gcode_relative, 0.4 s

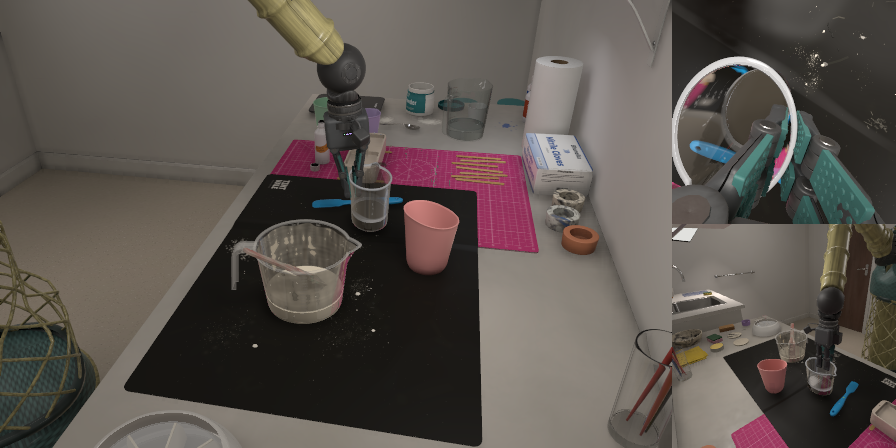R 783 -620 102, 7 -5 -100, -87 49 -8, 7. Camera 207 -1438 614, 47 72 -52, 83 -55 -1

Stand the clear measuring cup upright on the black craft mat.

G91 G1 X0.3 Y0.5 Z-8.9 A0.4 B-0.3 C0.0 S6.5
